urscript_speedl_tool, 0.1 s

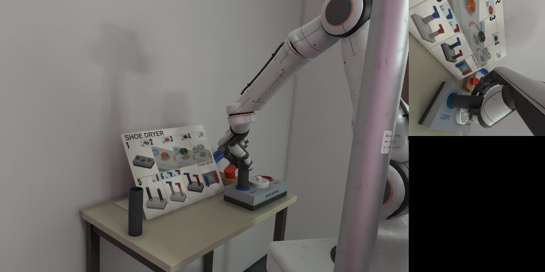R 165 323 1173, 52 78 35, -55 -2 84, 34, tips 21 36 176, 34 92 178, 9 91 178, -14 61 80, -31 59 72. Camera 481, 1 19 98, 100 -6 0

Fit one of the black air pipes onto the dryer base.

speedl(in_tool([0.023, -0.007, 0.020, 0.00, 0.00, 0.00]), a=5)
rq_move(219)
set_thumb([0.000, 0.000, 0.000])
set_index([0.000, 0.000, 0.000])
set_middle([0.000, 0.000, 0.000])
set_ring([0.000, 0.000, 0.000])
set_little([0.000, 0.000, 0.000])
